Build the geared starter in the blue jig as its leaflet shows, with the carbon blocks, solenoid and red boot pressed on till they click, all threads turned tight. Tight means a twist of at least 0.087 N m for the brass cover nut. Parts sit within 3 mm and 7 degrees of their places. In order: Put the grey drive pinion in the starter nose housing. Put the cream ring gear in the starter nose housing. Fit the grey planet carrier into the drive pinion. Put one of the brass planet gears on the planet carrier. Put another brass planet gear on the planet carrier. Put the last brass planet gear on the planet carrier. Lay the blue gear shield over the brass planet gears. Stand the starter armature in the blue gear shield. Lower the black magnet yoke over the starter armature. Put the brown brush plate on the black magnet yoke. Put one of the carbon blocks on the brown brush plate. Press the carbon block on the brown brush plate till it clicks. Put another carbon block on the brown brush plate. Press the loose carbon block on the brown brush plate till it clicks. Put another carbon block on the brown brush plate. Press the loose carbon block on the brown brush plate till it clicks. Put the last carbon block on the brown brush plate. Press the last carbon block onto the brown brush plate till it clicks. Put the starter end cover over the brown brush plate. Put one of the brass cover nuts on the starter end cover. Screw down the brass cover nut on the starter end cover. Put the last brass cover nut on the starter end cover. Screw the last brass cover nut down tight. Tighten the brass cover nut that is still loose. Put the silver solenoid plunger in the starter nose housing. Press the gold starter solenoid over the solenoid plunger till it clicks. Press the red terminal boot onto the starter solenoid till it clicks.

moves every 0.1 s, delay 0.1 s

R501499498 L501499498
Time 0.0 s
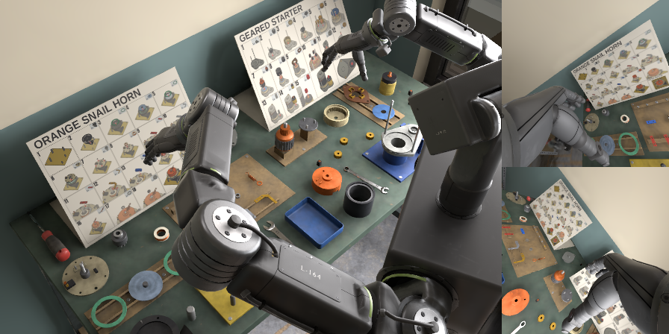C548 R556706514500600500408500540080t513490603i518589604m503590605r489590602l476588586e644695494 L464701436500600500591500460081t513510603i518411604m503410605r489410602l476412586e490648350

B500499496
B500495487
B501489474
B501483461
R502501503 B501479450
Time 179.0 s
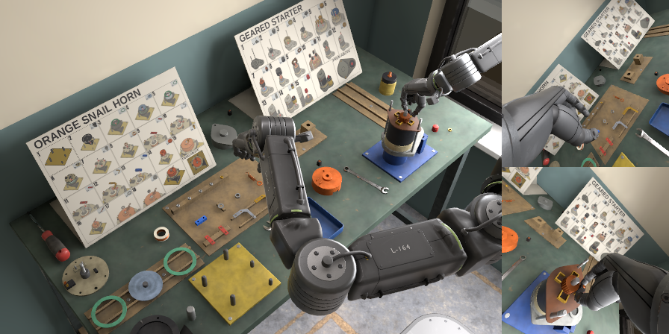C548 R604744521501600499437501578007t512526604i513553606m506538553r491536547l481535543e687678530 L503720453500600500544500410014t513479604i513442606m505463562r492466555l482467549e528683359

Rt501499500m500499503r500498505l500499503
Rm500498504r500500503
Rm500499503r500500503l501500501
Rm500500504r500500502
hold
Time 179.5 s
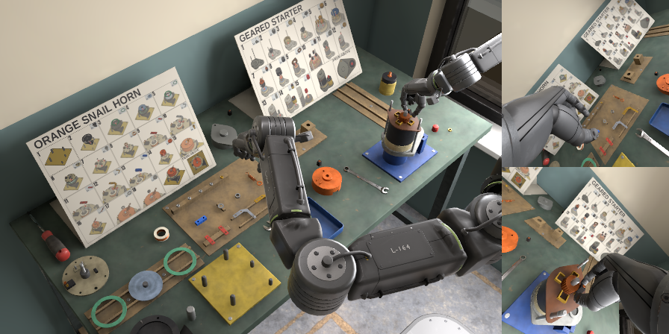C548 R604744521501600499437501578006t513525604i513553606m506535560r491535553l482533547e687678530 L503720453500600500544500410014t513479604i513442606m505463562r492466555l482467549e528683359

Rr500500502l500500501
Rl500500501
R502493499r500500501l500500501
R504487497l500500501
R507488494502500500500l500500501
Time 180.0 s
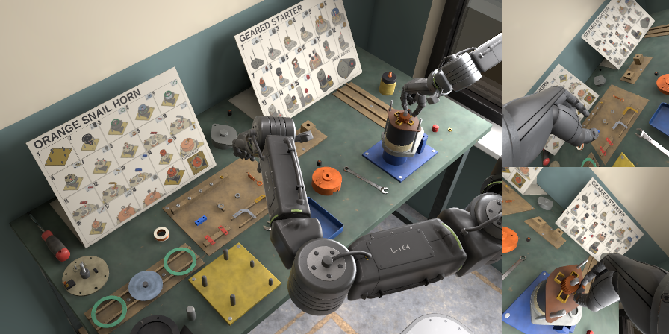C548 R605743521501600499437501578007t513525604i513553606m506536562r491534555l482533548e687678530 L503720453500600500544500410014t513479604i513442606m505463562r492466555l482467549e528683359

R510494491e504495499
R508501493502500500500
R506505496l501500501
R504508499
R503508499
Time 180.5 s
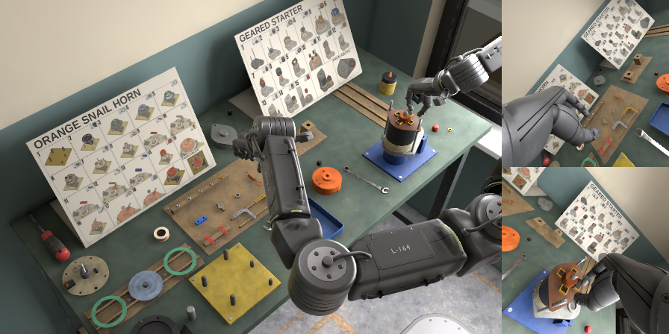C548 R607742519501600502437500578007t513525604i513553606m506536562r491534555l482533550e689677530 L503720453500600500544500410014t513479604i513442606m505463562r492466555l482467549e528683359

R503508499i500501500
R503508499
Ri500504500
Ri499505501
Ri499507501
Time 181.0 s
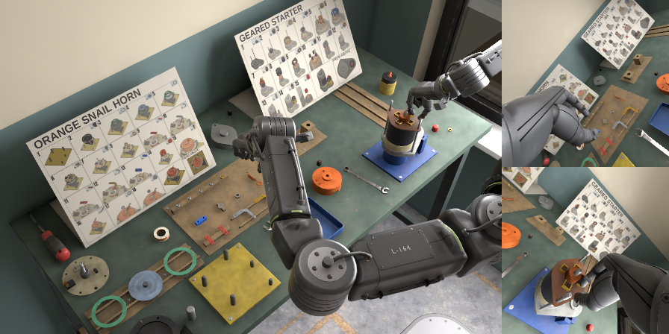C548 R608745518501600502437499578006t513525604i513550604m506536562r491534555l482533550e689679530 L503720453500600500544500410014t513479604i513442606m505463562r492466555l482467549e528683359

hold
Ri499507501
hold
Ri499508502
R501501501
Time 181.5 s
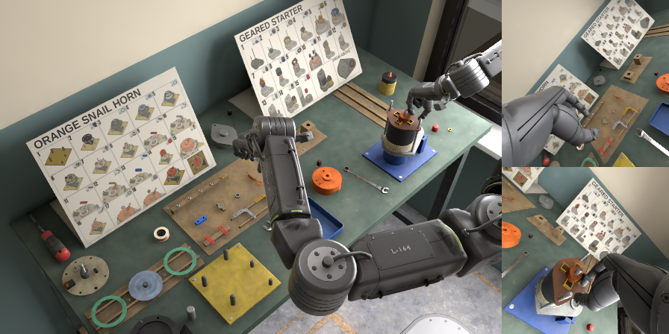C548 R608745518501600502437500578006t513525604i513551604m506537562r491534555l482533550e689679530 L503720453500600500544500410014t513479604i513442606m505463562r492466555l482467549e528683359

Ri499509502
R502501501
Ri498509502
R502501502i498509502
R502501502i498509502
Ri498510501
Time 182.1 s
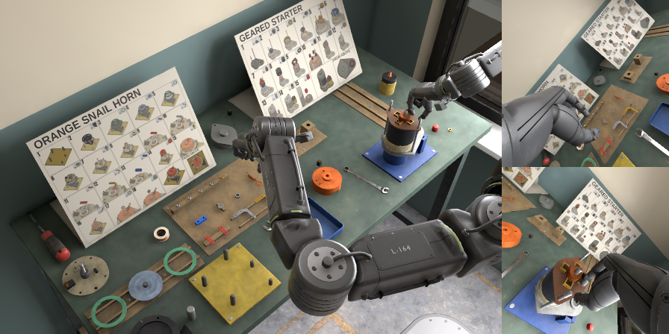C548 R608745518501600502437499577006t513525604i513552605m506537562r491534555l482533550e689679530 L503720453500600500544500410014t513479604i513442606m505463562r492466555l482467549e528683359

hold
Ri498510501
hold
Ri498510502
R498495502i498511502
R496489502
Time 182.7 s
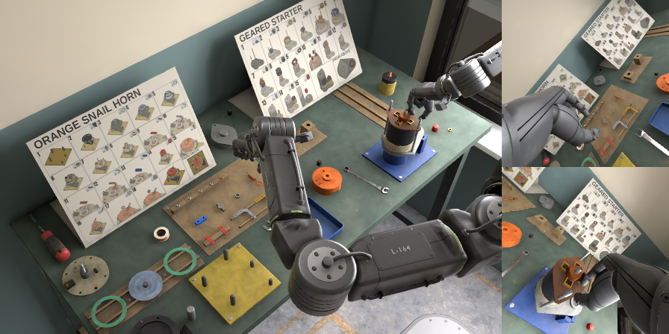C548 R609745518501600502437500577007t513525604i513553605m506537562r491534555l482533550e690679530 L503720453500600500544500410014t513479604i513442606m505463562r492466555l482467549e528683359

R495483502
R496481500i498509501
R499486499i500500499
Ri501493499
Ri501492498
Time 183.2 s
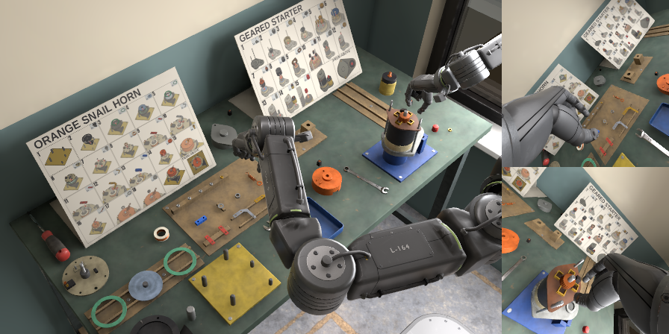C548 R607739519501600501437500578010t513525604i512559606m506537562r491534555l482533550e689676530 L503720453500600500544500410014t513479604i513442606m505463562r492466555l482467549e528683359

Ri501494499
R501499500
Ri500499500
R499500501499499499500t500499500i500501500
R496501505496497496500
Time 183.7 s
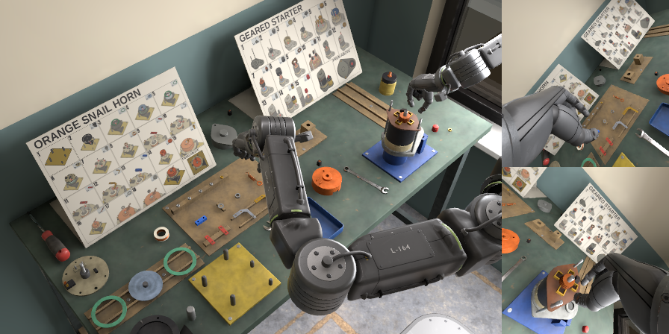C548 R607738519502600501437500578008t513525604i513554605m506536562r491534555l482533550e689676530 L503720453500600500544500410014t513479604i513442606m505463562r492466555l482467549e528683359

R492503509492495493500t500497500i500503500e491494500
R488504514489492489500
R487505515488492489500t500497500i500503500
R488503513489492490500
R492502509492495494500
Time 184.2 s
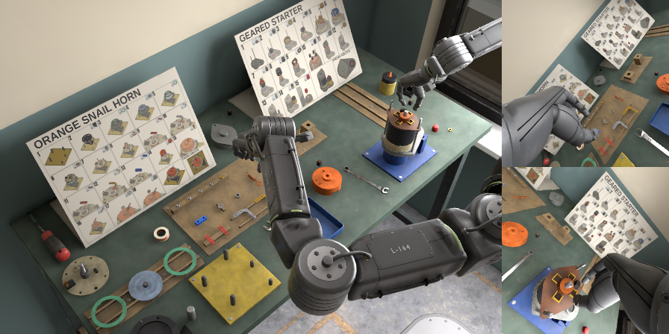C548 R603740523515598489431518571012t513522604i513557605m506536562r491534555l482533550e685674530 L503720453500600500544500410014t513479604i513442606m505463562r492466555l482467549e528683359

R496500505496497497500
hold
hold
R501500499
hold
hold
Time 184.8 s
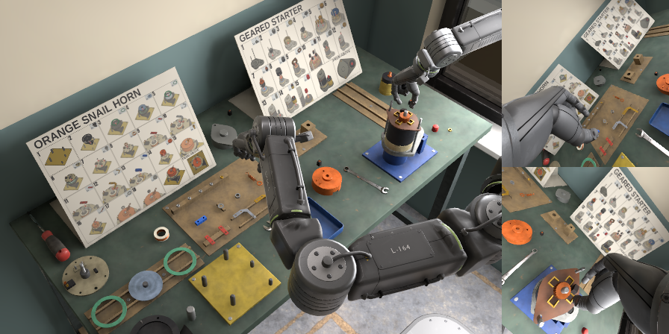C548 R601741525519597485430525567013t513521604i513558605m506536562r491534555l482533550e682674530 L503720453500600500544500410014t513479604i513442606m505463562r492466555l482467549e528683359

R502505500
R502511500
R502513500
R501512500
R501507500
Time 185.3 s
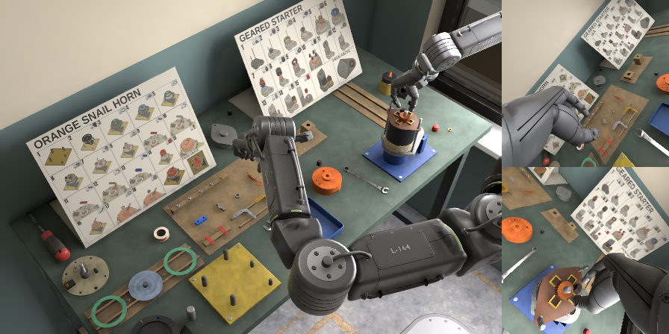C548 R601744525519597485430525567013t513521604i513558605m506536562r491534555l482533550e682675530 L503720453500600500544500410014t513479604i513442606m505463562r492466555l482467549e528683359

hold
R501501499
Rt500502500i500499500
Rt500505500i500496500
hold
Rt500504500i500496500
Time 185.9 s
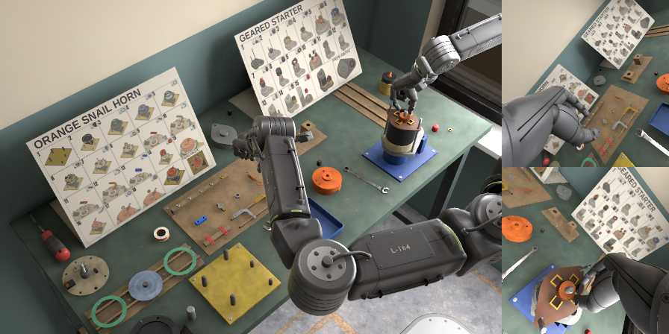C548 R601745525519597485430524567010t513524604i513556605m506536562r491534555l482533550e682676530 L503720453500600500544500410014t513479604i513442606m505463562r492466555l482467549e528683359

Rt500504500i500496500
Ri500496500
Rt500499500i500499500
Rt501504499i501495499m500500499l500500499
Rt500507498i501493498m500500497r500500497l500500498
hold
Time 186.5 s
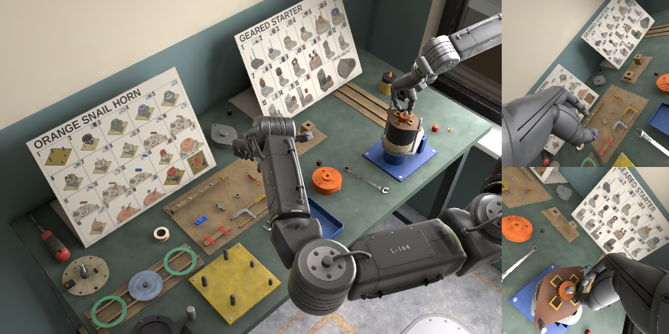C548 R601745525519597485430524567006t513526605i513553606m506536562r491534555l482533550e682676530 L503720453500600500544500410014t513479604i513442606m505463562r492466555l482467549e528683359

Rt500508498i501493498m500500497l500500498
Rt501508498m500500497r500500498l500500498
Rr500500498
Ri501493498m500500497r500500498l501501498
hold
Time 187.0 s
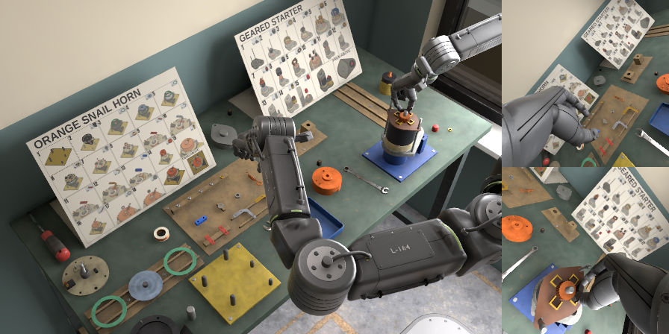C548 R601745525519597485430524567005t513527604i513552605m506537557r492534551l482534546e682676530 L503720453500600500544500410014t513479604i513442606m505463562r492466555l482467549e528683359

R501498500m500500498r500501498l500501498
R502495500
R502493501
R502491501
R502492501
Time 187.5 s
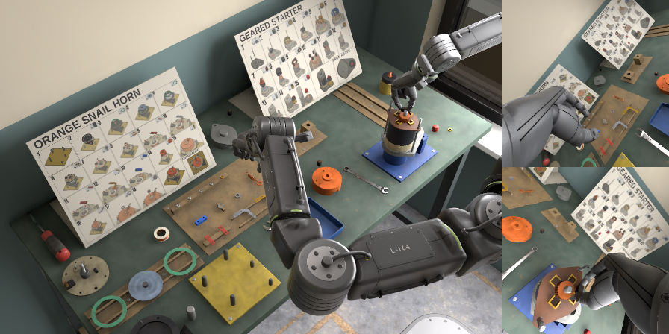C548 R602744525519597485430524567005t513527604i513552605m506537555r492535549l482535544e682676530 L503720453500600500544500410014t513479604i513442606m505463562r492466555l482467549e528683359

hold
hold
hold
hold
R501485499500499500500e500491498
R499472495500498501500e501486497
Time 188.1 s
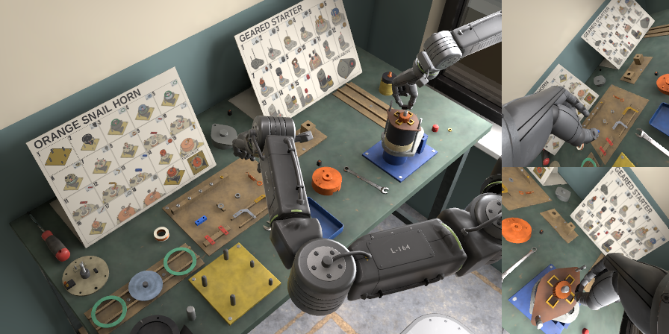C548 R602742525519597485430524567005t513527604i513552605m506537555r492535549l482535544e683675530 L503720453500600500544500410014t513479604i513442606m505463562r492466555l482467549e528683359

R489471481502493504500e494485497
R478480464503487508500
R469490451504482511500
R466496446505480512500
R465499445505479512500e467501499
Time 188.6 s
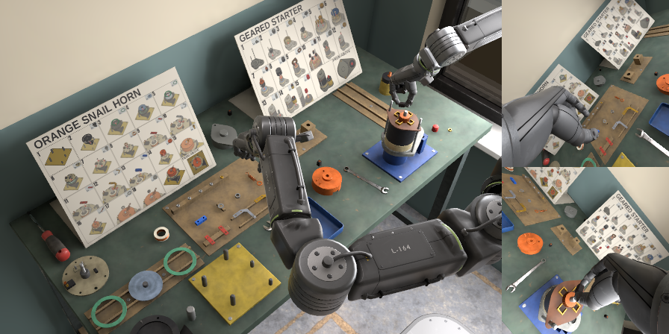C548 R595734516514599490420517558005t513527604i513552605m506537555r492535549l482535544e679671529 L503720453500600500544500410014t513479604i513442606m505463562r492466555l482467549e528683359

R466500444505479513500e464502497
R466500444504479513500e461504495
R466502444504479513500e461508495
R468511447504480513500e460516494
R471524452504482512500
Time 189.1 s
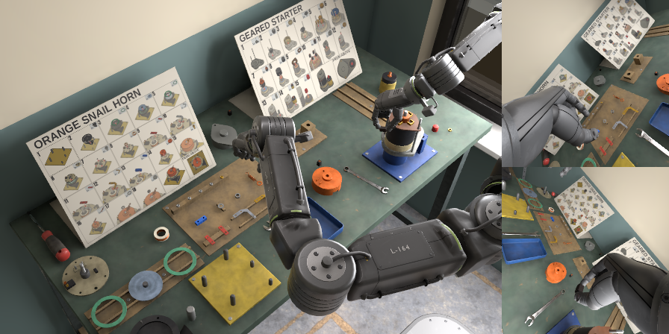C548 R578734491496600500404496529005t513527604i513552605m506537555r492535549l482535544e660673527 L503720453500600500544500410014t513479604i513442606m505463562r492466555l482467549e528683359

R479542465502487509500
R488557480501492505500
R496567491e487552498 Le499500502
R500570497e492554496
R502572498e495553494
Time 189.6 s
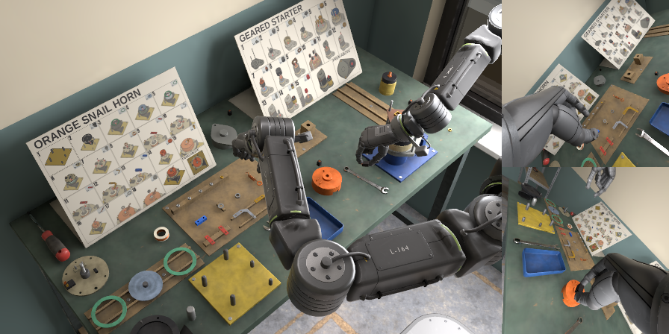C548 R570754479487599502402487514005t513527604i513552605m506537555r492535549l482535544e650691525 L503720453500600500544500410014t513479604i513442606m505463562r492466555l482467549e528683359

R502570499500500501500e497551492
R502560499e498543491
R502547500e500534492
R503529500e501521495
hold
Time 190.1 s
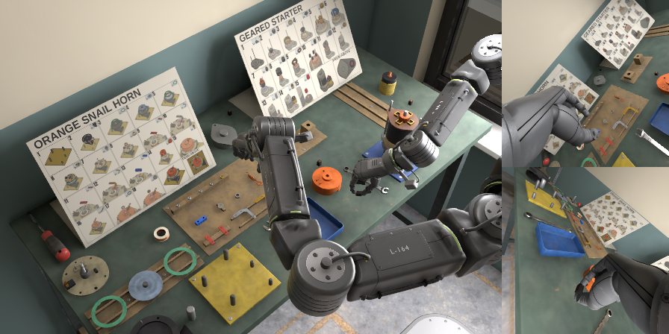C548 R570780479487599502402487514005t513527604i513552605m506537555r492535549l482535544e650708522 L503720453500600500544500410014t513479604i513442606m505463562r492466555l482467549e528683359

hold
hold
hold
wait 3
R501500501t502508498m500501499r500501499
hold
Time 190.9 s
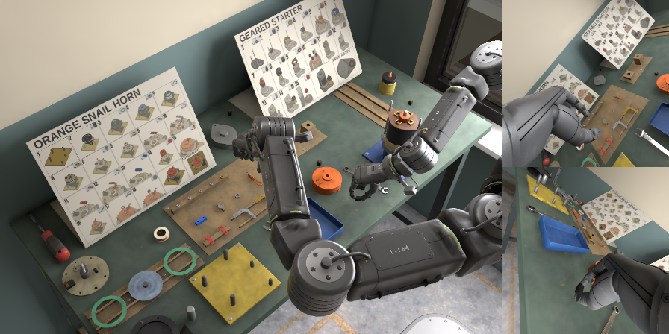C548 R571782479487599502402486514005t513527604i513552605m506537555r492535549l482535544e650709522 L503720453500600500544500410014t513479604i513442606m505463562r492466555l482467549e528683359

hold
hold
R501502500
R501505500
R501508500
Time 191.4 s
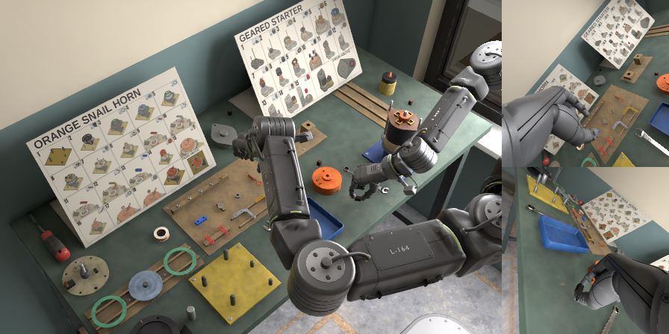C548 R571782479487599502402487514005t514527604i513552605m506538554r492536548l482535544e650709522 L503720453500600500544500410014t513479604i513442606m505463562r492466555l482467549e528683359

R501508500t501506499i501495499
R501505500t500502500i500498500
R501502500t500499500i500501500
Rt500499500i500501500
Rt500498500i500502500
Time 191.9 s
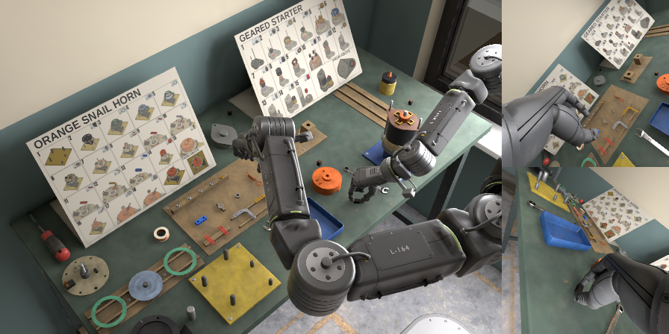C548 R570785479487599502402487514006t514527605i513553606m506538554r492536548l482535544e650711521 L503720453500600500544500410014t513479604i513442606m505463562r492466555l482467549e528683359

Rt500497500i500502500
Rt500493500i500505500m500500501r500500501l500500501
Rt500492500m500499504
Rt499491500i500502500m499499506r500497503l501498503
Rt499492500m499499506r500498503
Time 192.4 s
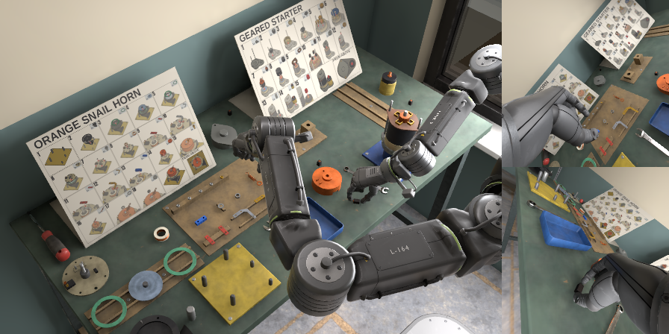C548 R570785479487599502402487514012t514523604i513559606m506537556r492536549l482534545e650711521 L503720453500600500544500410014t513479604i513442606m505463562r492466555l482467549e528683359

Rr500499502l500499503
Rt499494500m500500502r500500502
Rt498495501m500500502
Rr500500502l500500501
Rt498497501r500500502l501500501
hold
Rr500500502l501500501
R502493501t499498501l500500501 L508499503500502499500
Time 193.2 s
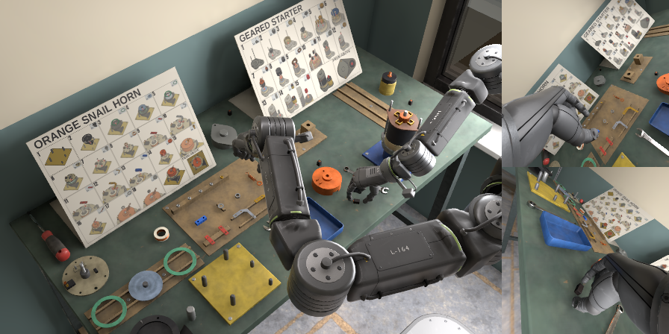C548 R570785479487599502402487514016t513519604i513558606m505536562r492534554l482533549e650711521 L503720453500600500544500410014t513479604i513442606m505463562r492466555l482467549e528683359

R502480501 L519499507500505497500
R502462501500500501500t500500501e501473508 L534499513501509495500t500499500
R502446502t501503500e502462510 L548499518501513492500
R506438509500502500500t501503499e508454512 L557499521501516490500i500501500
R513438519500504499500e518451513 L561499523501518489500e495495518
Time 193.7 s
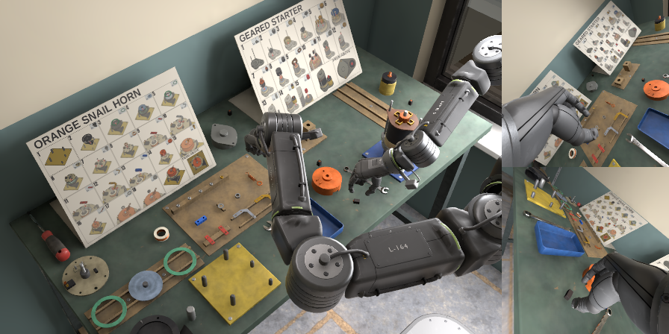C548 R571772480486599502402486514017t512518605i513558606m505536562r492534556l482533550e651700525 L514720458506600500534498406013t513479604i513442606m505463562r492466555l482467549e527683362

R520444531499506498500e529453514 L562499524501518489500
R526453541499508497500e540458513 L563499524502518489500e495496517
R530461549499509497500e547463510 L564500524502518489500t500499500i500501499e494500529
R532465552499510496500 L564500524502518489500
R533466554499511496500 L563500524501518489500
